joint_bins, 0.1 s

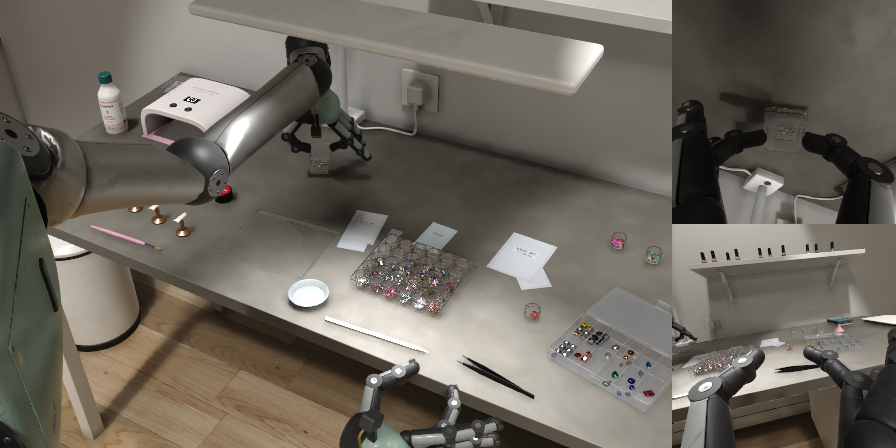R joints 23 23 -83 99 47 -1 119, 528 98 95, 81 56 18, 58 -81 -6, 42, tips 0 -30 145, 23 102 129, 0 29 146, -23 99 132. L joints 45 35 23 47 39 -94 -96, 537 739 59, 9 14 -99, -96 28 -4, 34, tips 0 27 129, 23 -89 140, 0 -25 131, -23 -78 145. Torso joints 654. Camera 283 -529 860, 17 78 -60, 97 -24 -4

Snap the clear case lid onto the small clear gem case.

128 128 128 128 128 128 128 85 128 128 128 128 128 128 128 128 128 128 128 128 136 131 129 115 122 136 133 39 128 128 128 128 128 128 128 128 128 128 128 128 128
